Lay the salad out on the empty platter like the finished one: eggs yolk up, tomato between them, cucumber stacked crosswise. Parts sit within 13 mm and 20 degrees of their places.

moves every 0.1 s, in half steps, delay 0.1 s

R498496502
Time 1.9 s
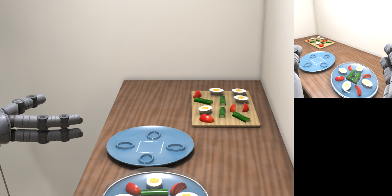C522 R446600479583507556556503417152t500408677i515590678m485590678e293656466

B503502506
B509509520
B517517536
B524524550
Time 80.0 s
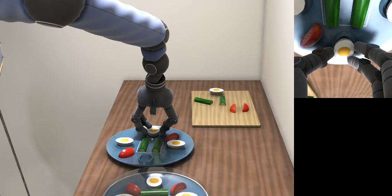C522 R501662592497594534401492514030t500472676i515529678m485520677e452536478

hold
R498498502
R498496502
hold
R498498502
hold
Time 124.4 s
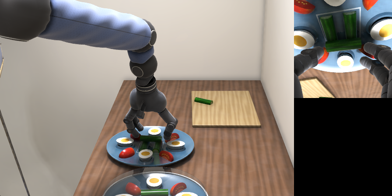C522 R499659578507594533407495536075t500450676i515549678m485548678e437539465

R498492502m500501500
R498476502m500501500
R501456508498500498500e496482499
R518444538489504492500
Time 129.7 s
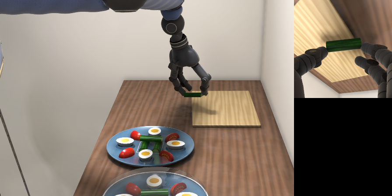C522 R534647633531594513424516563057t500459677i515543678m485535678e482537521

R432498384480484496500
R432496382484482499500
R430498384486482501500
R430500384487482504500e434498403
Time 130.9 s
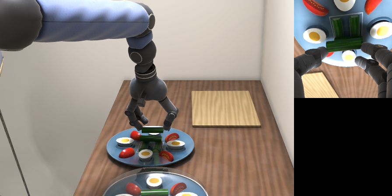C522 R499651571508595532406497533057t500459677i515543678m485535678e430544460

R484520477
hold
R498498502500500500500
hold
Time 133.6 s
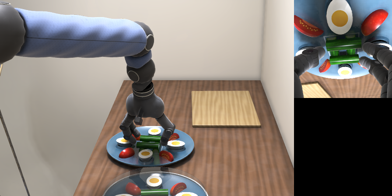C522 R497657567506594534405495531069t500453677i515546678m485545678e425547457

R496444501
R497458504
hold
hold
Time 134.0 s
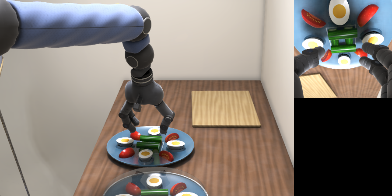C522 R497648567506594534405495531069t500453677i515546678m485545678e424544456

hold
R496476497498500500500t500497500i500502500m500503501
R497452491496502497500t500489500i500510500m500511501
R500436467489502494500t500481500i500519500m500519500
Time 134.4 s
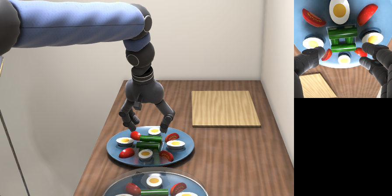C522 R497645566506594533405495532071t500452677i515546678m485546678e423543456

R503430440479502490500t500478500i500523500m500523500
R505440418472502487500
R507456404464504483500e476488487
R507468396460504483500e479490490
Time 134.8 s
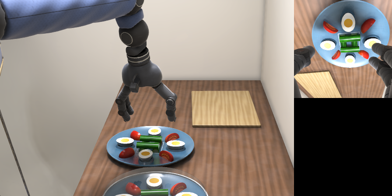C522 R498632551515597517406509533117t500430677i515569678m485569679e417540453

R507476396462504483500e477498490
R505484418472504487500e477498490
R503490440481502493500e479496490
R503490452487502496500e481488492
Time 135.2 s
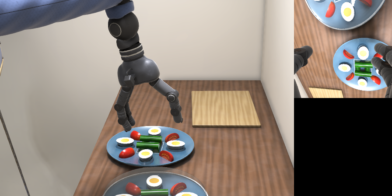C522 R500628530526596495409526532119t500428677i515570678m485571678e412539450

R502490454489502496500e479488492
R502490458492502497500e474496489
R501492462494500497500e474504489
R500494478e483506493
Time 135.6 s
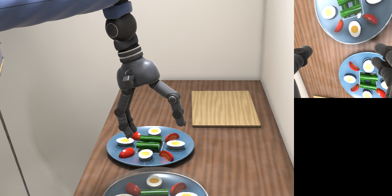C522 R501626520529595489410531531119t500428677i515570678m485571678e407538448

hold
hold
hold
R496496501
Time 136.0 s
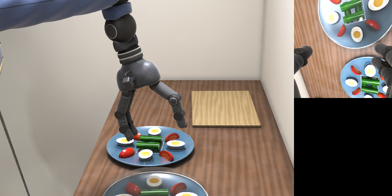C522 R501626518529595488410531530119t500428677i515570678m485571678e406538448

hold
hold
hold
hold
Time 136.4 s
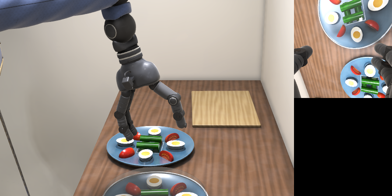C522 R501626518529595488410531530119t500428677i515570678m485571678e406538448

hold
hold
hold
hold
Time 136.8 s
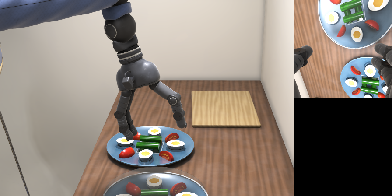C522 R501626518529595488410531530119t500428677i515570678m485571678e406538448

hold
hold
hold
hold
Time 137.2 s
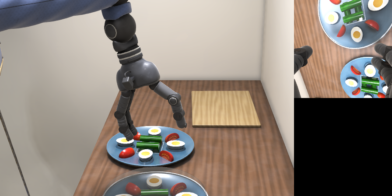C522 R501626518529595488410531530119t500428677i515570678m485571678e406538448

done
